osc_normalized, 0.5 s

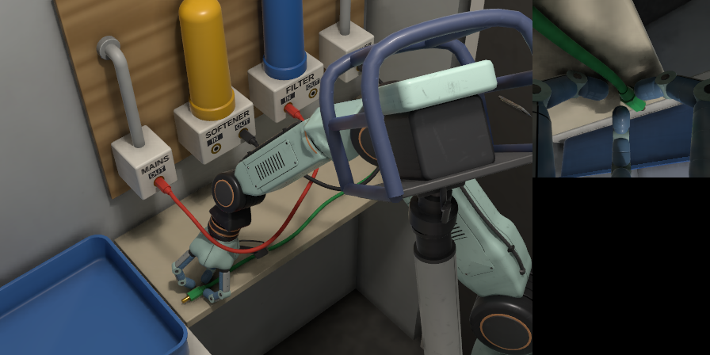R 438 314 9, 10 40 -91, -51 81 30, 26, tips 0 -22 132, 19 11 132, -16 9 133. Camera -423 738 1276, 57 -40 -72, -62 -78 -6

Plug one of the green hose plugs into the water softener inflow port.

[0.002, 0.002, -0.019, 0.000, 0.000, 0.000, 0.73, 0.000, 0.038, 0.002, 0.003, 0.001, -0.003, -0.002, 0.003, -0.002]
